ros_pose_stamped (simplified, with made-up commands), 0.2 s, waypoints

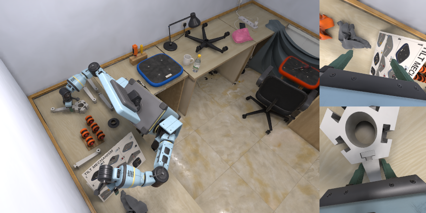R 347 -607 774, 0 1 -100, 58 82 1, 49. L 571 240 1051, 0 0 -100, 0 -100 0, 110. Base. Camera 704 633 2333, -48 -36 -80, -68 73 7
right_pose: {position: {x: 0.3471, y: -0.6068, z: 0.7737}, orientation: {x: 0.304, y: 0.953, z: 0.005, w: 0.001}}
right_gripper: {position: 0.0485}
left_pose: {position: {x: 0.5713, y: 0.2395, z: 1.0509}, orientation: {x: 1.000, y: 0.000, z: 0.000, w: 0.001}}
left_gripper: {position: 0.1100}
base: {forward: 0.0000, left: 0.0000, turn_left: 0.000}

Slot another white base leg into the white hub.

right_pose: {position: {x: 0.3471, y: -0.6068, z: 0.7852}, orientation: {x: 0.304, y: 0.953, z: 0.005, w: 0.001}}
base: {forward: -0.0002, left: 0.0001, turn_left: 0.000}
